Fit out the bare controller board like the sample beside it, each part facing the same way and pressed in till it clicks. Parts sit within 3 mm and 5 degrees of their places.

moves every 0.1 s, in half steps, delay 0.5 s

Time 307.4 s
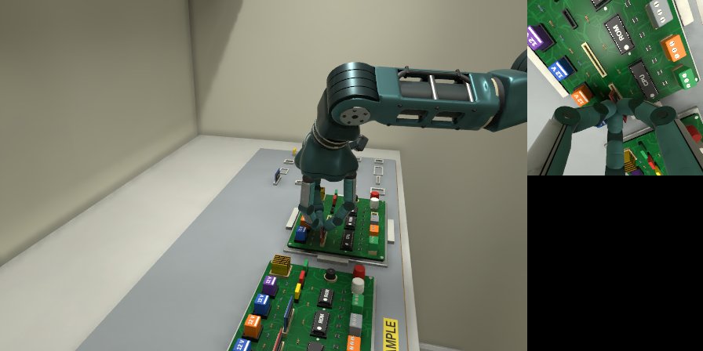C523 R524583398498600503523503403000t500492652i509505653m494503651e594522380

hold
hold
R502510499t500504498i490494495
R503510501t500505497i489494494m507496496
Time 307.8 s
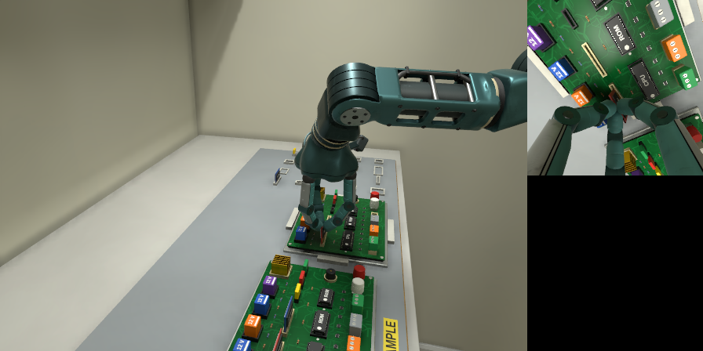C523 R523583398498600503523503403000t500492652i510506653m494503651e594522380

R502510503
R503512505
R503514505
hold
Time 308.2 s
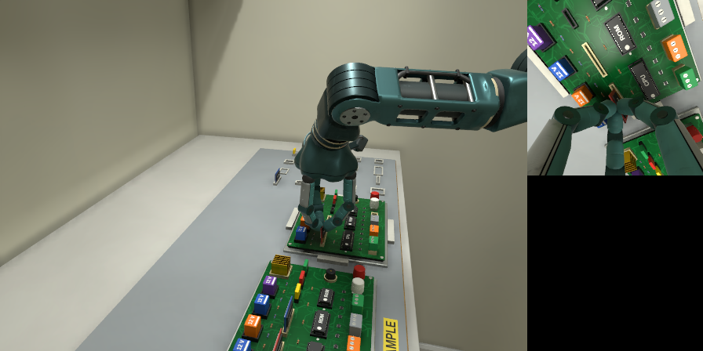C523 R523583398498600503523503403000t500492652i510506653m494504651e594522380

hold
R504512502
hold
hold
